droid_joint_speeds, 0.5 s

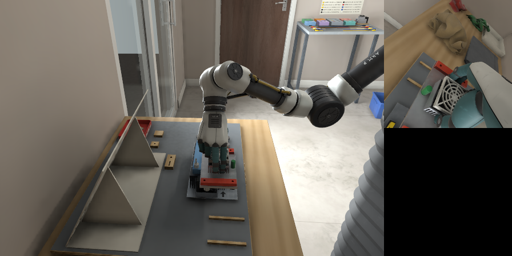R joints 35 11 83 46 -103 -60, 538 -203 988, 0 0 -100, 30 95 0, 50, tips 14 14 124, 24 79 125, 6 79 125, -10 42 56, -22 41 51. Torso joints 453. Base. Camera 728 378 1466, -17 -84 -52, -98 21 -2

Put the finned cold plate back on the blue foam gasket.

[0.08, 0.44, -0.29, 0.37, 0.04, -0.24, 0.64, 0.000, 0.000, 0.000, 0.000, 0.000, 0.000, 0.000, 0.000, 0.000, 0.000, 0.000, 0.000, 0.000, 0.000, 0.000, 0.000, 0.000, 0.000, 0.000]
